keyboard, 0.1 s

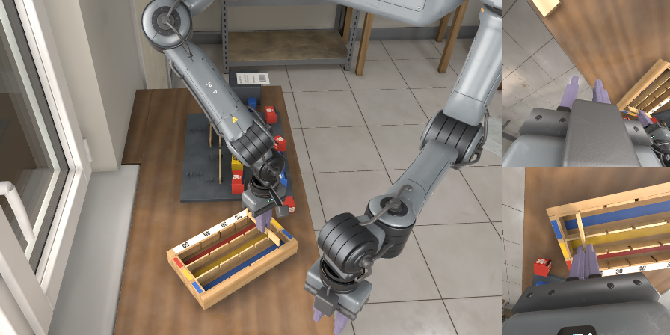R 40 876 777, 0 100 0, -80 0 -60, 3. L 149 742 439, 0 100 0, -78 0 63, 30. Base. Camera 946, 1 66 75, 100 -1 0

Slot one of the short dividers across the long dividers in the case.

R> f2 x3
